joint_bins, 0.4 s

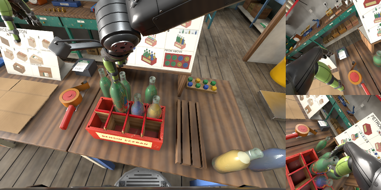R joints 138 5 -113 108 94 -52 82, 400 97 318, -1 0 -100, 92 39 -1, 19, tips 16 30 124, 24 64 125, 7 63 125, -11 43 56, -22 42 51. L joints 106 63 -70 87 80 -91 23, 522 388 415, 0 0 -100, -100 -1 0, 96, tips 15 12 123, 21 -106 124, 4 -106 125, -13 -107 122, -28 -104 102. Torso joints 458. Base. Head 0 52. Camera 99 3 601, 62 0 -79, 0 -100 0

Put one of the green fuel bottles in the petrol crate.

109 121 117 142 84 135 167 9 128 128 128 128 128 128 128 128 128 128 128 128 128 128 128 128 128 128 127 128 128 128 255 128 128 128 128 128 128 128 128 128 128 128 128 128 128 128 128 128 128 128 128 128
